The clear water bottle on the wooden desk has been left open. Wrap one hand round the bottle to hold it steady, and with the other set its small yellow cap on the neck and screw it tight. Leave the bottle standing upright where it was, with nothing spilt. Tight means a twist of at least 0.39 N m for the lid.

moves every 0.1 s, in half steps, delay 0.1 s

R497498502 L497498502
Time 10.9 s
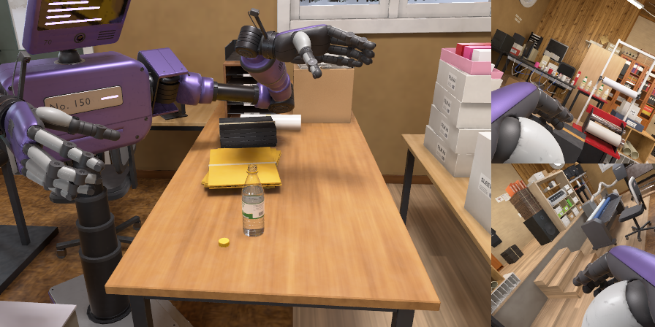C523 R415586478592537508508503400168t526482716i537682718m507683719r478684713l451681680e253610452 L572555575550534420414528458168t526518716i537318718m507317719r478316713l451319680e535614710

hold
Ri501500500m501500500r500482502l500496502
R500498503i503500500m502500500r501428488l503461511
Ri504500500m503500500r503399448l510407492
Rm503500500r504419408l513398442 L500498503
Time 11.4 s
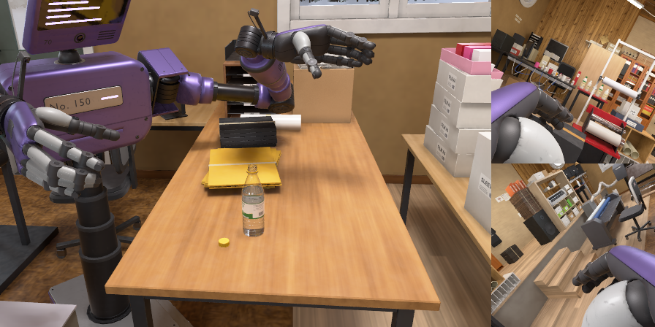C523 R415587478592538509508504400168t526482716i539682718m509683719r478626707l453650690e252610452 L572555574550534420414528458168t526518716i537318718m507317719r478316713l451319680e535614710

Rr504466429l508440421
Rl502487442
Rl500501480
Rt500501500i500498501m500499500r500501493l501502492 Lt500499500i500501500m500501500r500501500l500501500
R505500504498498501500t500509502i500488501m500491500r500501493 L501498492499504496500t500491501i500509501m500509500r500509500l500506504
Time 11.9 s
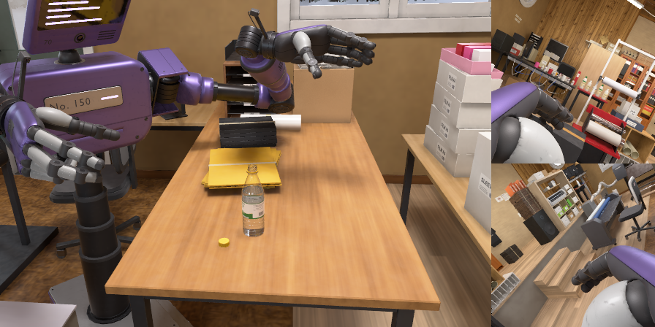C523 R415587478592538509508504400168t526481716i541682718m511683719r483569622l463567608e253610452 L572555574550534420414528458168t526518716i537318718m507317719r478316713l451319680e535614710

R515502503495496506500t500514502i500486501m500488500l500501497 L508498474498510491500t500488501i500515501m500512500r500512500l500508504
R529508505494494512500t500513501i501489500m500488500 L518500451499516486500t500485501i500513500m500512500r500512500
R542514505493494518500i501490499m500488500 L526502429500522480500t500487500i500511500m500512500r500512500e496526498
R546518507492492522500i500489500m500488500 L526502422498526478500t500488500i500512500m500512500r500512500l500501501
R546518510490492523500i500489500m500488500 L524504426495530481500t500488500i500512500m500512500r500512500l500501501
